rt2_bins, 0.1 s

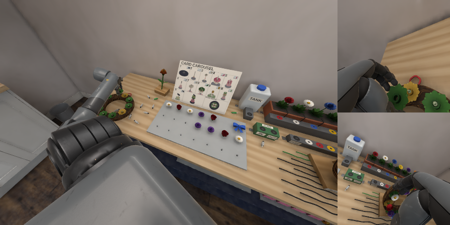R 520 -312 420, 0 0 -100, 100 0 0, 96, tips 17 -13 122, 29 106 123, 6 107 125, -18 107 121. L 313 783 112, 0 -1 -100, -57 -82 0, 51, tips 17 -13 124, 27 -80 125, 6 -80 124, -13 -41 62. Base. Head 45 50. Camera 104 54 648, 46 46 -76, 71 -71 0

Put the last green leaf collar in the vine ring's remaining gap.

0 128 128 128 128 128 128 0 128 128 128 128 128 128 128 128 128 128 128 128 124 143 126 129 128 131 161 128 128 128 128 128 128 128 128 128 128 128 128 128 128 128 128 128
